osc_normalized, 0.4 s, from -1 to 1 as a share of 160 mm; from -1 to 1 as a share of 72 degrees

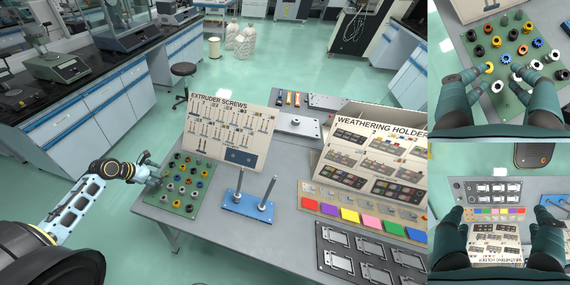R 359 -426 432, 0 0 -100, 0 100 0, 112, tips 19 -66 131, 19 66 131, -19 66 131, -19 -66 131. L 442 371 79, 56 -31 -76, -48 -88 0, 37, tips 19 27 131, 19 -27 131, -19 -26 131, -19 26 131. Base. Head 19 46. Camera 128 26 687, 66 22 -72, 32 -95 0

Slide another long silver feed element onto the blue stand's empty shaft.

[0.000, 0.000, 0.000, 0.000, 0.000, 0.000, -1.00, 0.000, 0.000, 0.000, 0.000, 0.000, 0.000, 0.000, 0.000, 0.000, 0.000, 0.000, 0.000, -0.001, 0.005, -0.068, 0.000, 0.000, 0.000, 0.34, 0.000, 0.000, 0.000, 0.000, 0.000, 0.000, 0.000, 0.000, 0.000, 0.000, 0.000, 0.000, 0.000, 0.000, 0.000, 0.000, 0.000]
